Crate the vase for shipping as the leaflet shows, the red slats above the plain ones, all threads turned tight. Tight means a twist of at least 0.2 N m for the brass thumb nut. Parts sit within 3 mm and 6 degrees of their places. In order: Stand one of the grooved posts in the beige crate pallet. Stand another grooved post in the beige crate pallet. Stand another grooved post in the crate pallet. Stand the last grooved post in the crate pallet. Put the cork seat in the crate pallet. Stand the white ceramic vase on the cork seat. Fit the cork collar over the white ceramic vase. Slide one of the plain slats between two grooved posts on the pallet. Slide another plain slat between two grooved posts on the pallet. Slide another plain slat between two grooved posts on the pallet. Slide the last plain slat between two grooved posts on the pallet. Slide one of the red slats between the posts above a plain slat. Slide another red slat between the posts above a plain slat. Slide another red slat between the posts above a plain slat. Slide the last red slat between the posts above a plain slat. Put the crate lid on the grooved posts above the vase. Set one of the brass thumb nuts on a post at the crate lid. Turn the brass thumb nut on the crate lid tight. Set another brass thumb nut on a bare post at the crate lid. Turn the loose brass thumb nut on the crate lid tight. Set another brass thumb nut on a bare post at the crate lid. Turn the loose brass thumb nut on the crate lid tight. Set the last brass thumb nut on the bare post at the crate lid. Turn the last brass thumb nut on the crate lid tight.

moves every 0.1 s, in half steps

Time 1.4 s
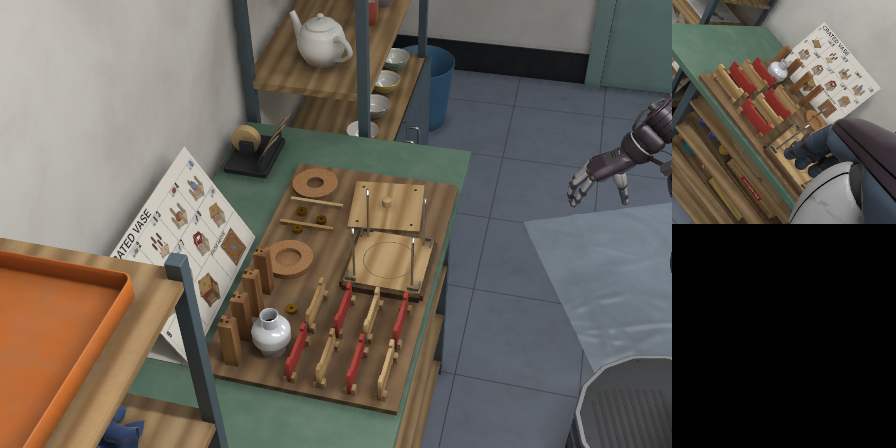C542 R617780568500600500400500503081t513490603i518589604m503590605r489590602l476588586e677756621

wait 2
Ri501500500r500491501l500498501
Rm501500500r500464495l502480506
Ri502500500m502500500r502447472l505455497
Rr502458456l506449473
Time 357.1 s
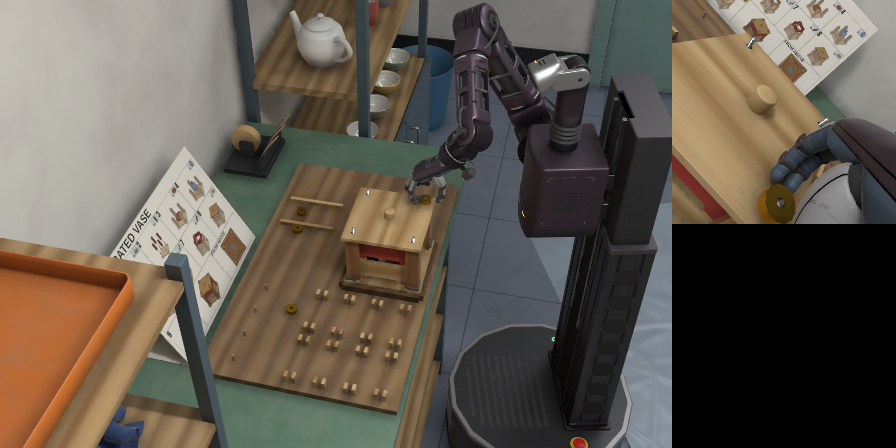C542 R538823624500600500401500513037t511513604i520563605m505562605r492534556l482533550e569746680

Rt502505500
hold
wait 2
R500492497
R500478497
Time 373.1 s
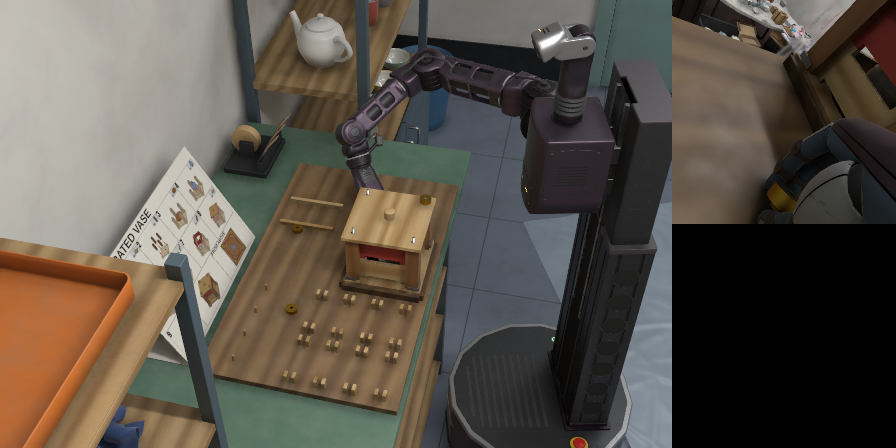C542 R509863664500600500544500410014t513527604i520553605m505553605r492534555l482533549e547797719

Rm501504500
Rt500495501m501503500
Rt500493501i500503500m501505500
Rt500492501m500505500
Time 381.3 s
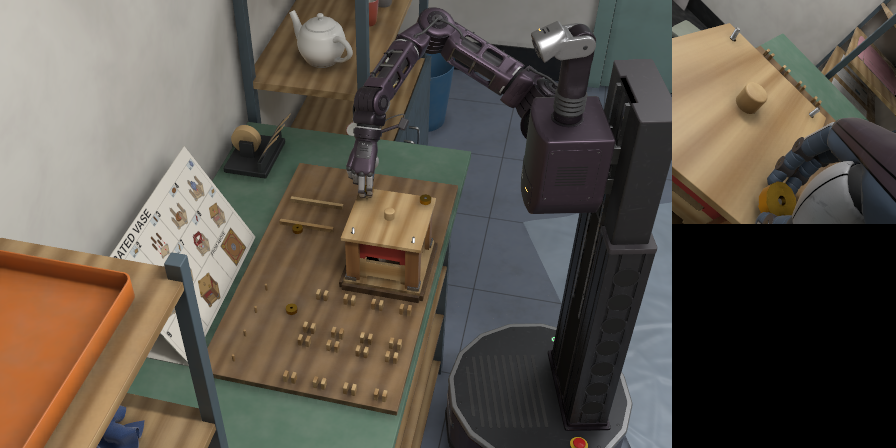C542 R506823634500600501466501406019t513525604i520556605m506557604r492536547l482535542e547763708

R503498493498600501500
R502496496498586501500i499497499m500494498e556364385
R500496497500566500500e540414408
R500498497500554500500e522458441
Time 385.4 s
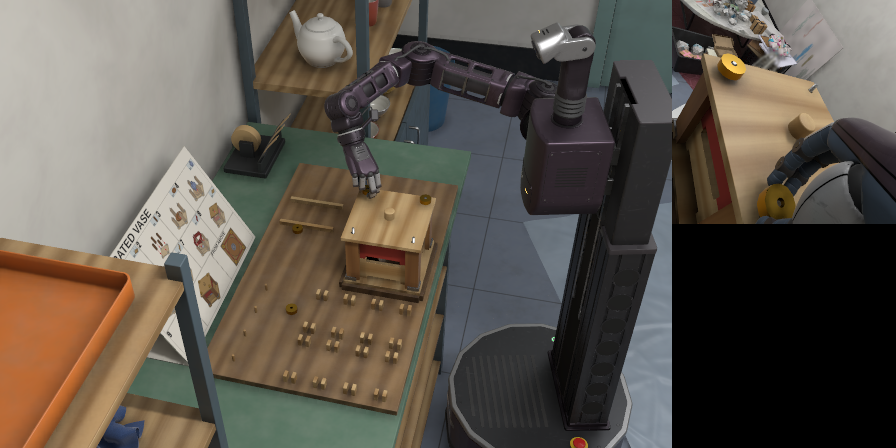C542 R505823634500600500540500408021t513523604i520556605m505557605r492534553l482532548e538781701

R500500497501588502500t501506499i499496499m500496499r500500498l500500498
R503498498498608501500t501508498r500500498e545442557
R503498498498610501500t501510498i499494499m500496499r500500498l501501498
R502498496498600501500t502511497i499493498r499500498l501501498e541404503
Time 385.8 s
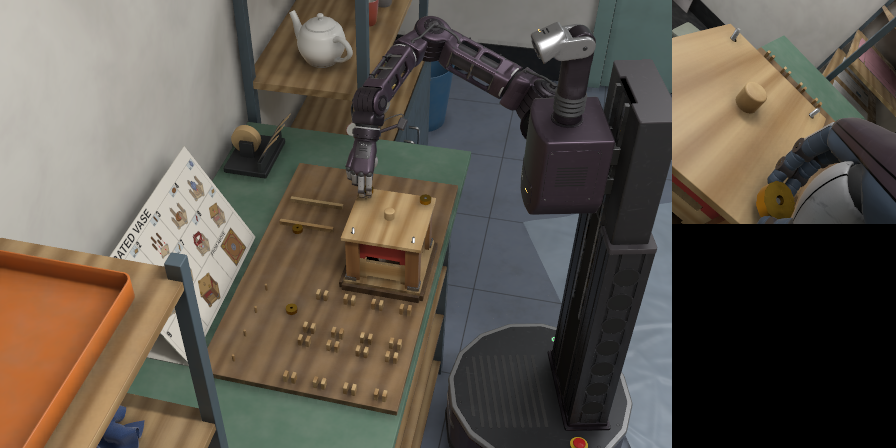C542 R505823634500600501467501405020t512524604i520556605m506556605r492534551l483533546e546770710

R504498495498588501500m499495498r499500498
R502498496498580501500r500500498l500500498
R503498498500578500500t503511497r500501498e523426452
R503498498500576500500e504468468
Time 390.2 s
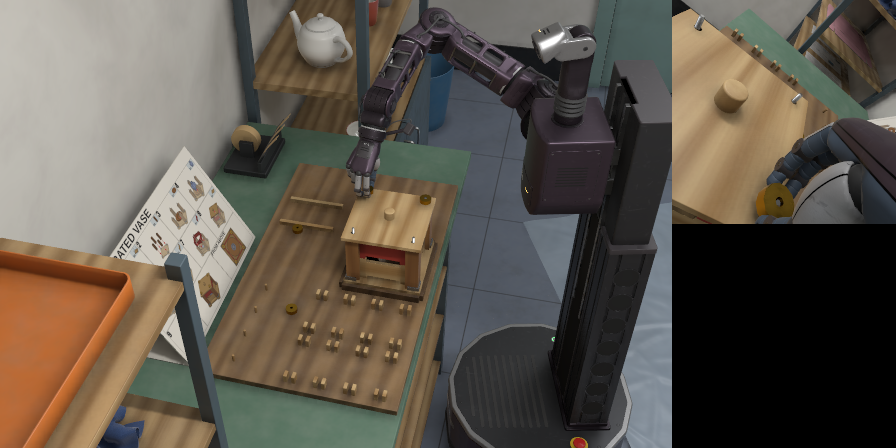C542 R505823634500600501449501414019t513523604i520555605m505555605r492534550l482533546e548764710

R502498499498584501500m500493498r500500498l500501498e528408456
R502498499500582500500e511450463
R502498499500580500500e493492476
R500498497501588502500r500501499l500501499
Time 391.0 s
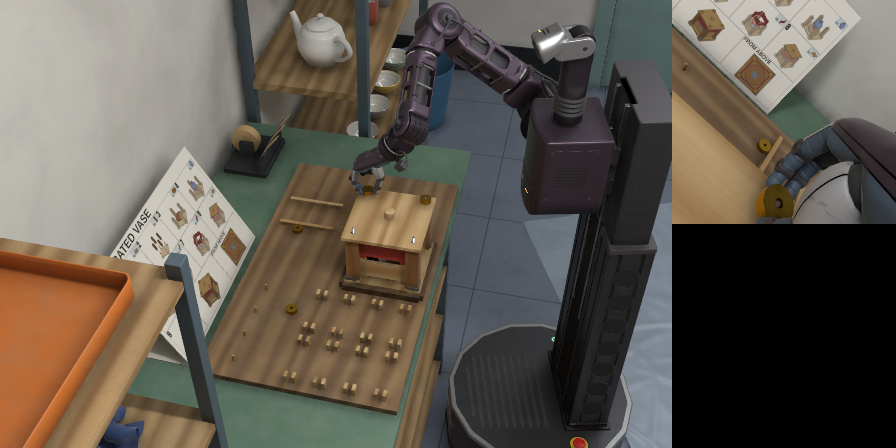C542 R505823634500600500406500534019t512523604i520554605m505555605r492535548l482535543e548748686

R502500499500614500500e504480380
R502498499501592502500t501506499i499497499m500497499e511482397
R503498498501554502500t501500500i500501500m500500501r501500500e510488434
R502498499t501498500i500502500m500502500l500499500
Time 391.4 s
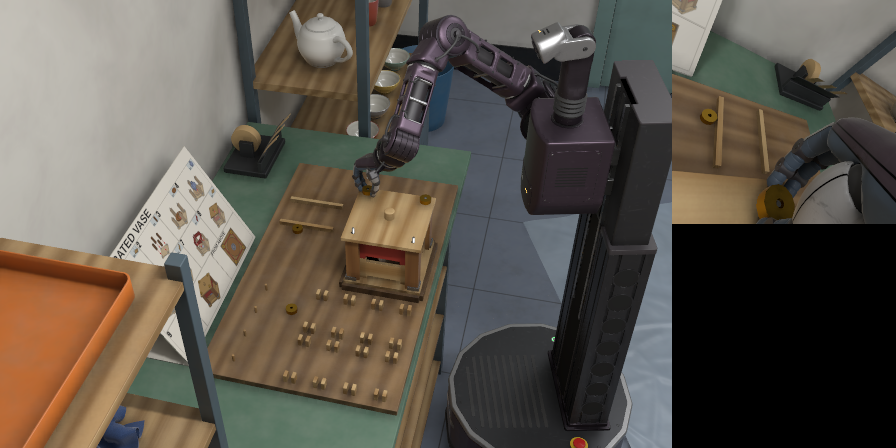C542 R505823634500600500437499578021t512522604i520555605m505556606r492535547l482536543e549745667

R502498499500496500500t501496500i500504500m500504499
R502500499500464500500t500494500i500506500m500506499r500500501l500500501
R502500499500426500500t500496500r499499503l500499503
R504500499500400497500l501498504e496512603
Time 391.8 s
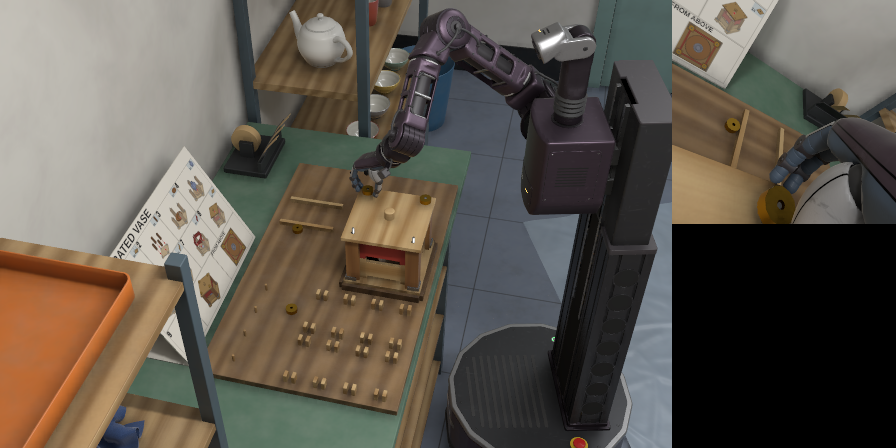C542 R505823633500600501414500551032t513517604i520561605m505562605r492534549l482534545e550743672

R504498502500390500500r500499505l501499504
R501500502500390500500i500501500l500500503
R502500499500390500500r500500503l500500502
R503500498499392498500r500500502e510532591
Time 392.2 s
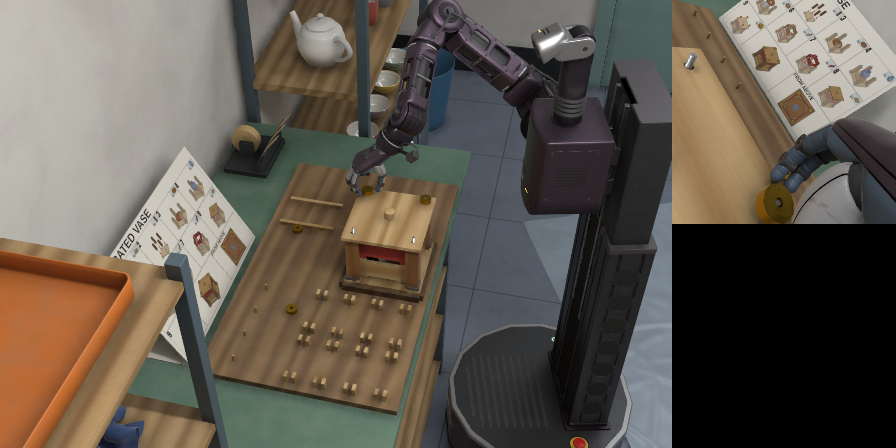C542 R505823634500600501403500476034t513516604i520562605m505563605r492534554l482533548e550749694

R502498499499402498500r500500502l500500501
R502498499498408501500l500500501
R500500497498412501500
R499500498500414500500
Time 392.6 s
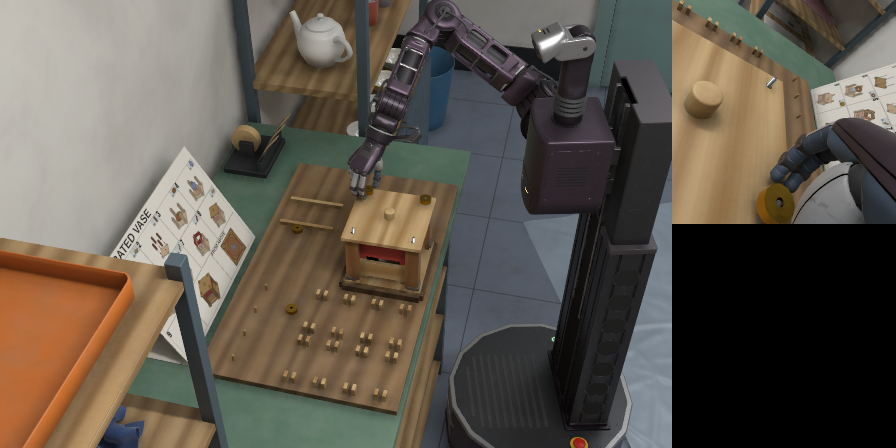C542 R506823634500600501438501422034t513516604i520562605m505563605r492534555l482533549e551757707

R500500500499412498500
R500500500499406498500
R500500500500400500500
R500500497500394500500
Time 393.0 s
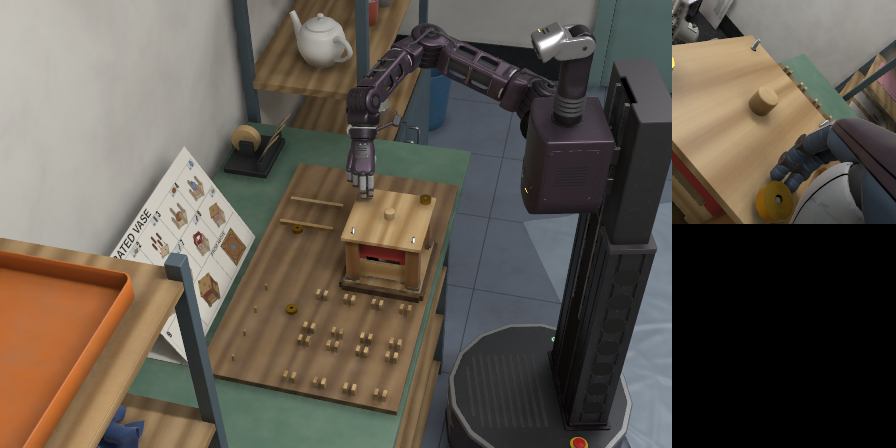C542 R505823634500600501500501400034t513516604i520562605m505563605r492534555l482533550e544775710

R502500496500400500500t500508500i500492500m500492500e461542444
R500500497500428500500t500503500i500499500m500499500
R502500499500462500500t500501500i500499500m500499500
R502500499500486500500t500504500i500495500m500495500
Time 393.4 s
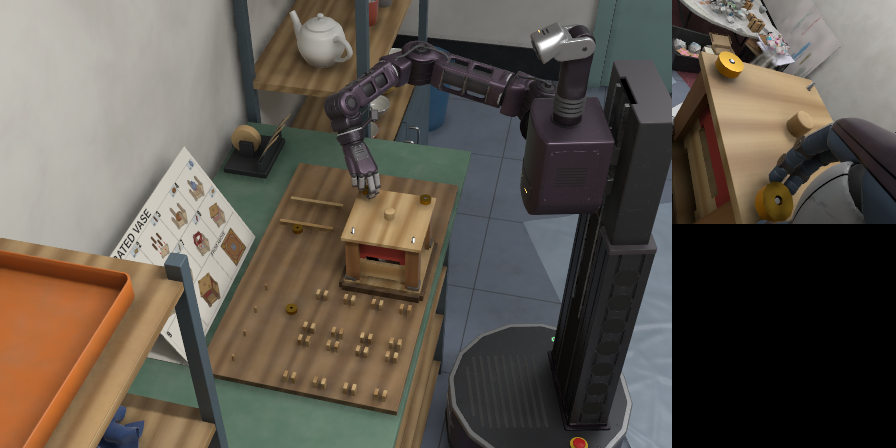C542 R505823634500600500543500410027t513520604i520559605m505560605r492534555l482533550e538781701

R503500498t500504500i500495500m500495500
Rt500505500i499500500m500495500
R502498499501500502500t500501499i499498499m500498499
Rt500506498i499495499m500497498r500500499
R502500499501532502500t501509498i500493499m500495498r500500497l500500498
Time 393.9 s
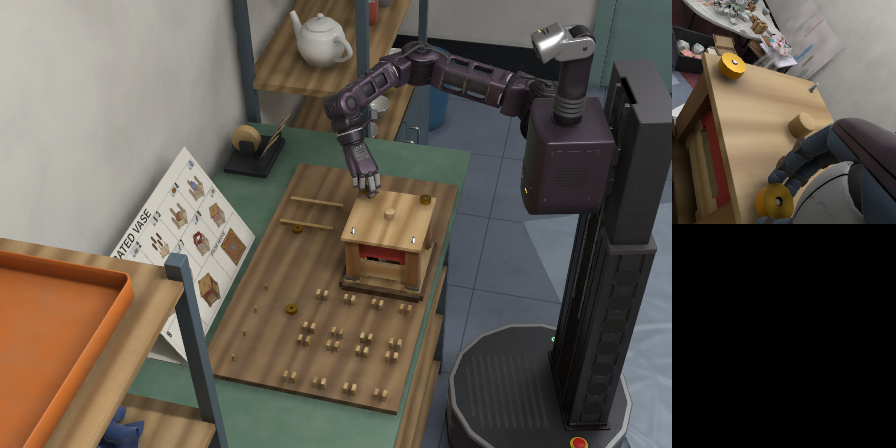C542 R505823634500600500544500410021t513523604i520557605m505557605r492534555l482533550e538781701

R502500499501576502500l501500498e528474551
R503500500501604502500t501509498r500500498
R503500498498610501500t501510497i499494498r500500498l501501498e544430542
R502498496498602501500t502511497i498493498m500494498r500500498l500500498e541408513
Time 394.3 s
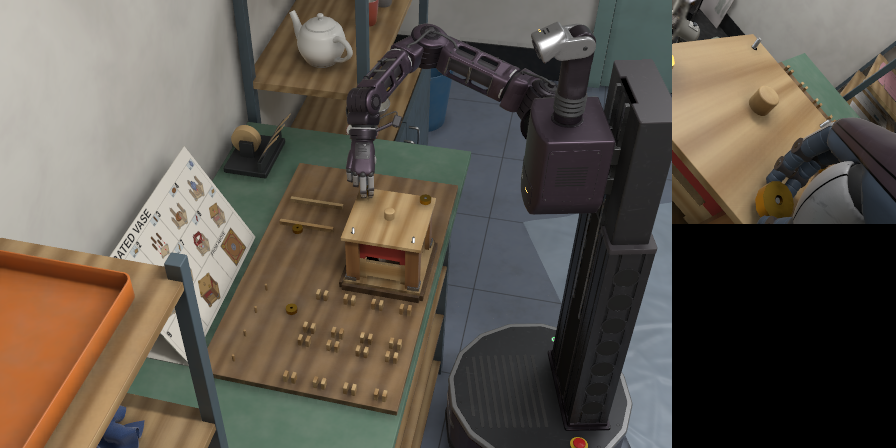C542 R505823634499600501482501402019t512524604i521556605m505556605r492534552l483534547e545772710

R502498496498590501500t503512497i498493498r500500498l500500498
R502498496498582501500r500500498l500500498e532400463
R503498498498580501500r500500498e523422457
R503498498500580500500r500501498l500501498e505466469
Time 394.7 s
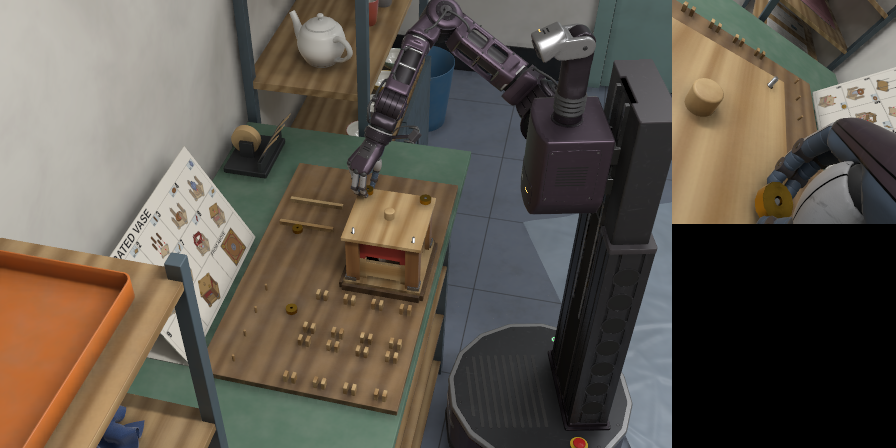C542 R505823634499600501429500430019t512524604i520556605m505555605r492534550l482534545e552754705

R502500496500582500500e488498476
R502500496498592501500
R501498494498606501500r499501499l500501499
R501498494501614502500e486468400
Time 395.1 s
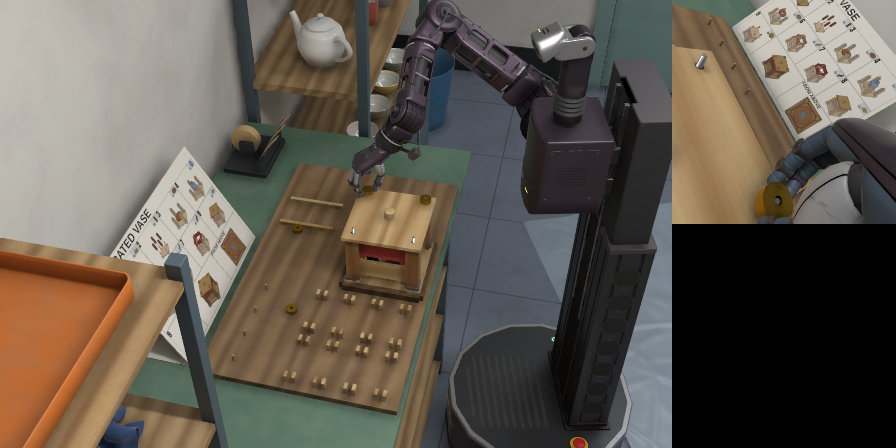C542 R505823634500600500401500487019t512524604i520555605m505555605r492535548l482535543e549751696

R499500496501618502500e491468386
R499500496501616502500e496476383
R500500497500614500500t503511497i499495499m500496499r500501499e507480381
R500498497500584500500t502505499i500498499m500498499e510486407
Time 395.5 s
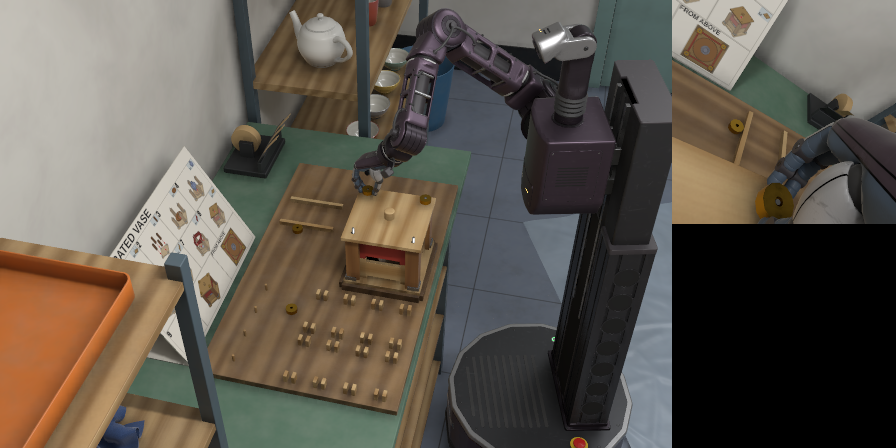C542 R505823634499600500423500563019t511523604i520555605m505555605r491535547l482535543e548746673

R499498496500546500500t500499500i500501500m500501500r500499500
R500498497502512499500t501497500i500503500m500503500r500499501e505496479
R500500497502490499500t501496500i500505500m500504500
R502500496502454499500t502495500i500506500m500506500r500500502l500499503
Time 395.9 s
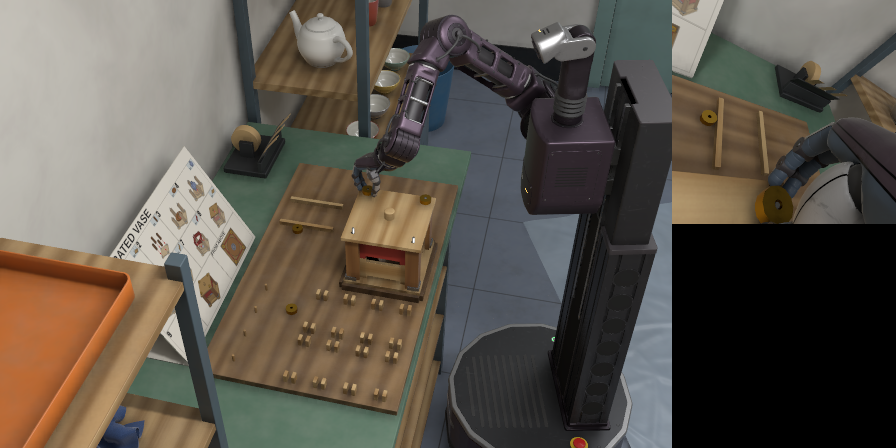C542 R505823634499600501434499575026t511519604i520558605m505558605r491535548l482535543e550744666

R503500498500418497500t502496500i500504500r500499505
R506500501500396497500t501498500l501498505e493516612
R504500502499388498500r500500502l500499503
R501500502499388498500r500500502
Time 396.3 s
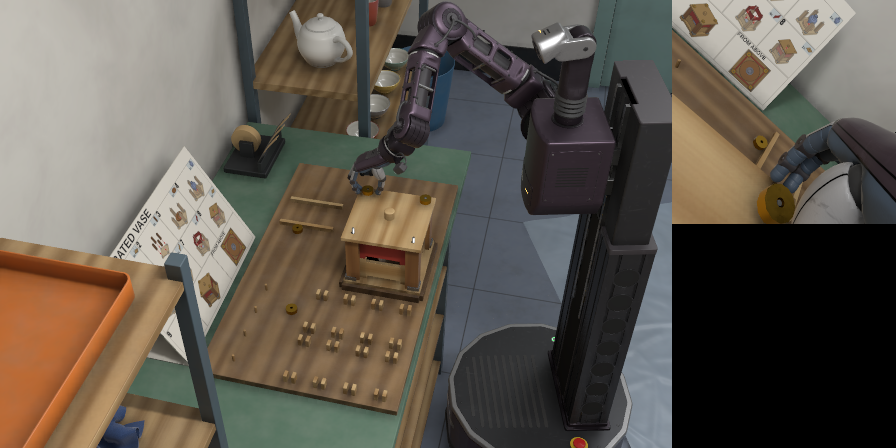C542 R505823634500600501402500518033t512516604i520562605m505562605r492534552l482533547e549746685

R502500499500390500500l500500501e510530601
R503500498500396500500r500500502l500500501
R502500499500404500500r500500502
R500498500499410498500l500500501
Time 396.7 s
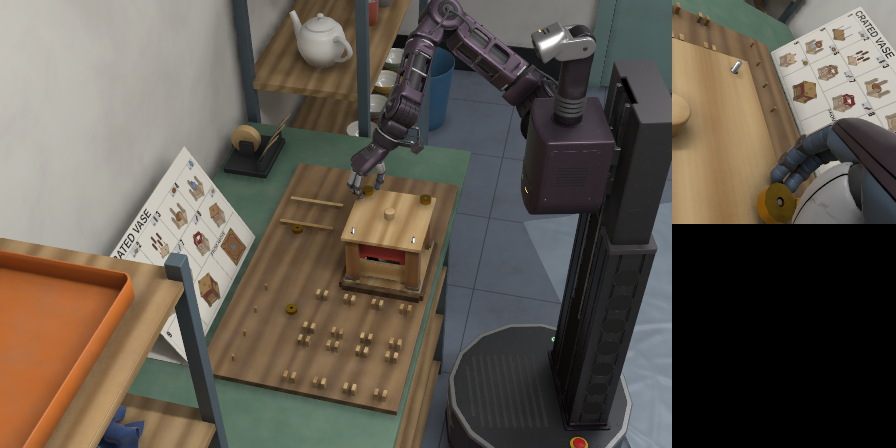C542 R506823634500600502416501446034t512516604i520562605m505562605r492534554l481533549e551753703

R500498500499414498500
R499500498499414498500l501500501
R499500498499412498500
R502500499499404498500
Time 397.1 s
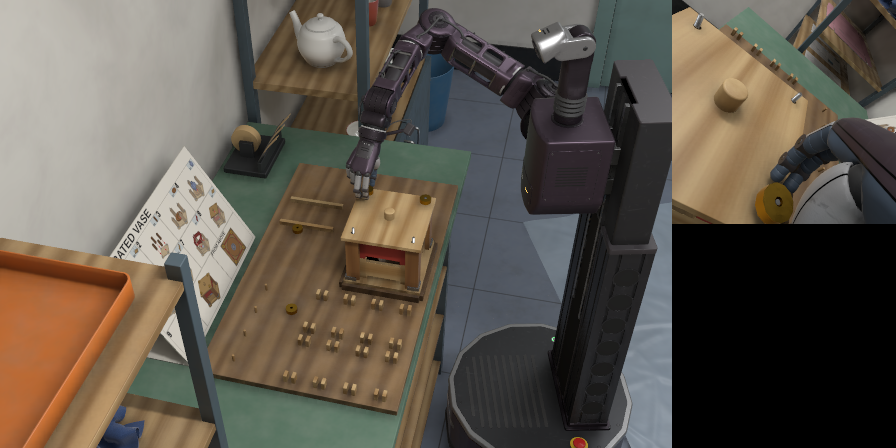C542 R505823634500600501463501407033t512516604i520562605m505562605r492534555l482533550e547767711

R502500499500398500500
R500500497500392500500e458554451
R502500496500408500500t500511500i500490500m500489500
R502500496500440500500t501504500i500498500m500498500
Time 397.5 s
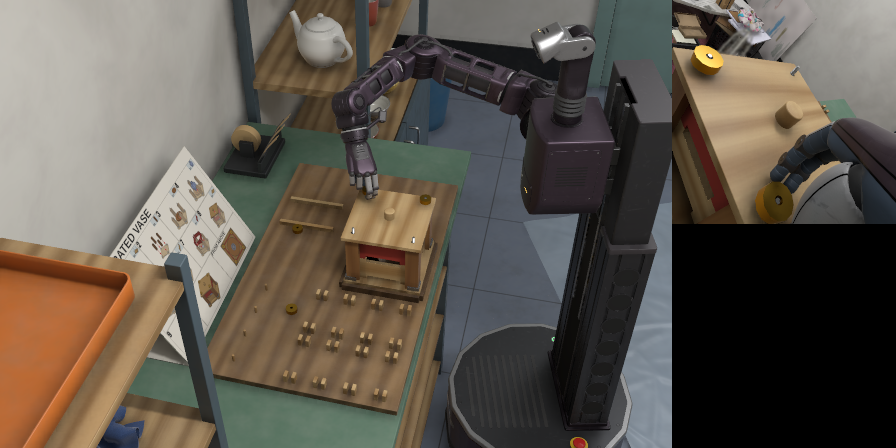C542 R505823634500600500532500405029t512518605i520560605m505560605r492534555l482533550e540780703

R502500499502470499500t500503500i500497500m500497500
Rt500501499i500498499m500498499
R503500498501498502500t500507499i500495499m500495499r500500499l500500499
R502500499501500502500t501511498i499494499m500493498r500500497l500500498
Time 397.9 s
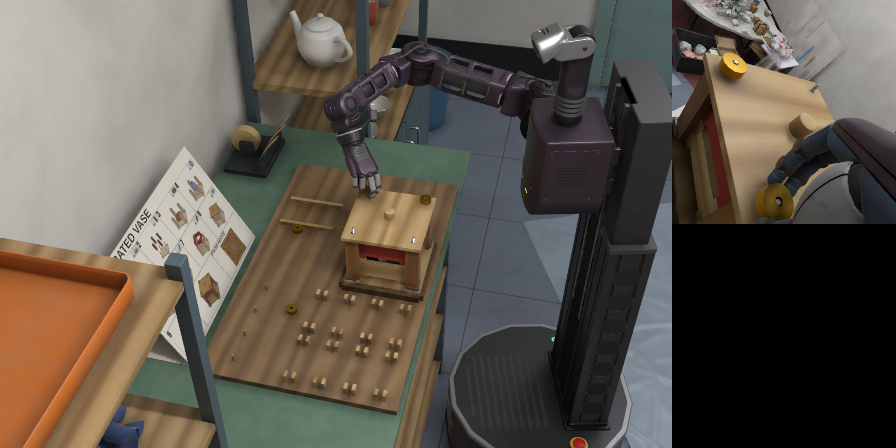C542 R505823634500600500545500410021t513522604i520556605m506556605r492534555l482533550e538781700

Rt501512497i499494499
Ri499493499m499493498l501500498
Rt501511497r500500498l501500498
Ri499493498m499492497r500500498
R500500497500526500500t501512497m500492497r500500498l500500498
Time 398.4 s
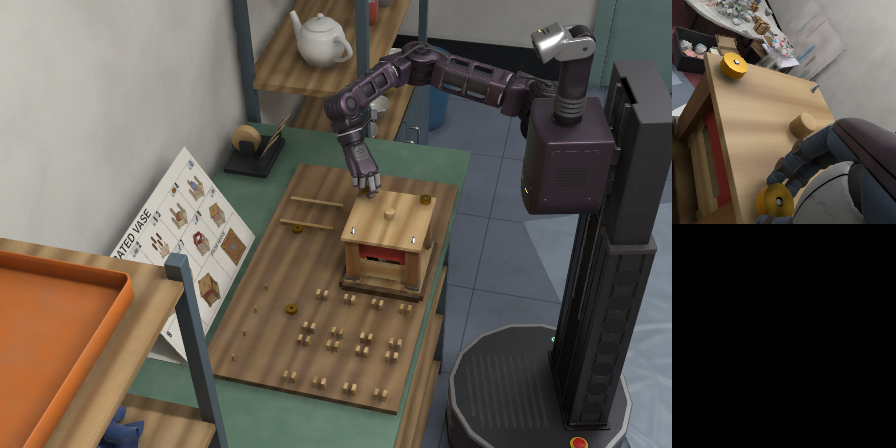C542 R505823634500600500545501411019t513524604i520555605m505556605r492534551l483533546e538781700

R502500496500570500500
R503500498501602502500r500500498l500500498e541456562
R503500498498612501500
R502500496498604501500e543412519
